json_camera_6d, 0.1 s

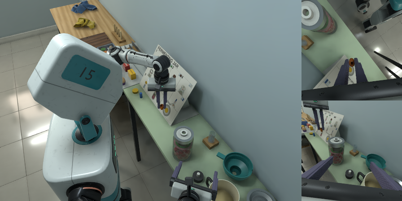R 183 273 922, 32 -28 90, 94 21 -27, 128. L 56 26 1195, 4 71 70, -100 -2 7, 18. Base. Camera 1035, -4 -72 -70
{"right": {"position": [0.183, 0.273, 0.922], "rotation": [0.117, -0.936, -0.331, 0.939, 0.213, -0.272], "gripper": 0.128}, "left": {"position": [0.056, 0.026, 1.195], "rotation": [-0.064, 0.701, -0.711, -0.997, -0.018, 0.072], "gripper": 0.018}, "base": [0.000, 0.000, 0.000]}

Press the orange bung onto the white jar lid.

{"right": {"position": [0.183, 0.273, 0.921], "rotation": [0.117, -0.936, -0.332, 0.939, 0.213, -0.270], "gripper": 0.128}, "left": {"position": [0.082, 0.044, 1.141], "rotation": [-0.064, 0.698, -0.713, -0.997, -0.014, 0.076], "gripper": 0.000}, "base": [0.000, 0.000, 0.000]}
